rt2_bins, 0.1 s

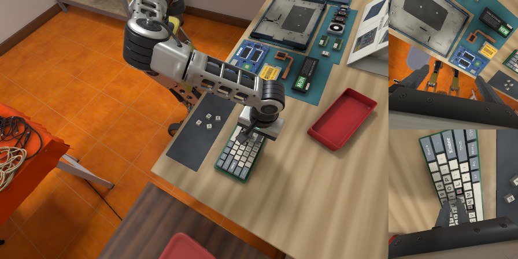R 429 -507 859, 0 0 -100, -96 29 0, 16. L 403 -14 1090, 0 0 -100, 0 -100 0, 110. Base. Camera 363 -791 1424, -20 43 -88, 97 23 -11

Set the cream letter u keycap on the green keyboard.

0 128 128 128 128 128 128 183 128 128 128 128 128 128 0 128 128 128
